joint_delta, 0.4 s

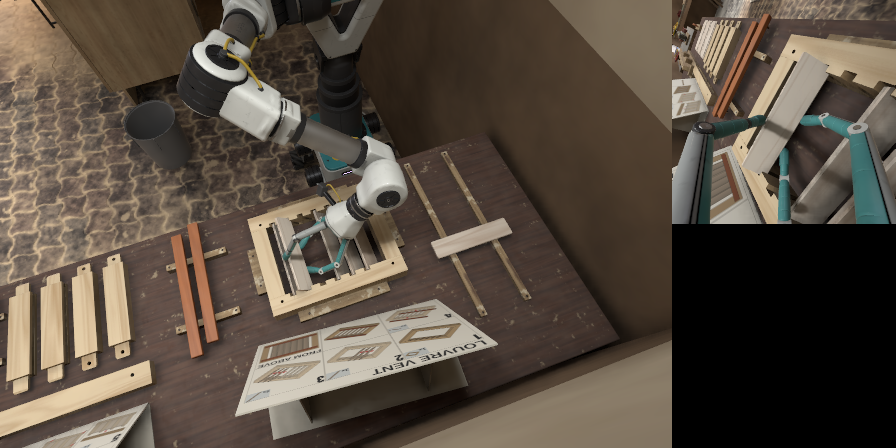R joints 125 25 -133 107 89 -98 -17, 622 -305 40, -1 -71 -71, -1 71 -71, 59, tips 0 -38 200, 31 17 199, -30 18 199. Torso joints 190. Base. Camera 1004 -291 930, -44 10 -89, 32 95 -5

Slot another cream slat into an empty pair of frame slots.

R493493503498500501507486t500505499i499497500m501496500 B500500500
